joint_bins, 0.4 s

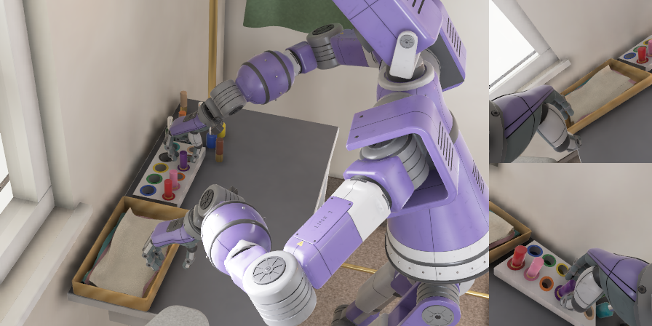R joints 72 45 -78 94 30 -56 63, 549 -186 65, 2 0 -100, 100 0 2, 31, tips 15 24 124, 24 70 126, 6 70 125, -10 40 64. L joints 75 65 -84 124 29 -63 74, 441 215 118, 1 0 -100, -100 0 -1, 42, tips 15 -18 124, 21 -75 125, 4 -75 125, -12 -76 122. Torso joints 494. Base. Camera 66 1254 1281, 17 -76 -63, -97 -25 4

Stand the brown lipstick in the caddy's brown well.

129 129 129 130 129 126 127 84 128 128 128 128 128 128 128 128 128 128 128 128 128 128 128 128 128 128 128 111 128 128 128 128 128 128 128 128 128 128 128 128 128 128 128 128
